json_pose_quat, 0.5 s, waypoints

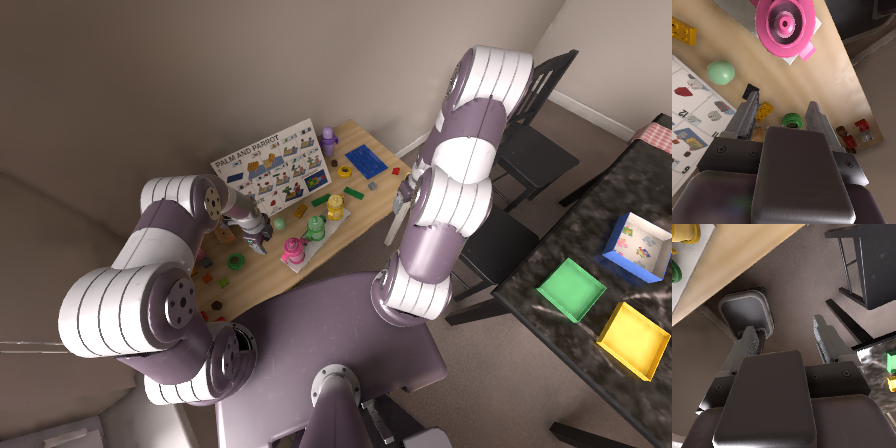R 334 -387 248, 0 0 -100, 0 -100 0, 80. L 405 102 156, -1 -2 -100, -87 49 0, 68. Base. Camera 3 -22 937, 44 -15 -89, -32 -95 0
{"right": {"position": [0.334, -0.387, 0.248], "rotation": [0.000, -1.000, 0.000, -0.002], "gripper": 0.080}, "left": {"position": [0.405, 0.102, 0.156], "rotation": [0.009, 0.503, -0.864, 0.004], "gripper": 0.068}, "base": [0.000, 0.000, 0.000]}

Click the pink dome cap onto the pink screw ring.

{"left": {"position": [0.452, 0.232, 0.121], "rotation": [0.006, 0.856, -0.518, -0.003]}}
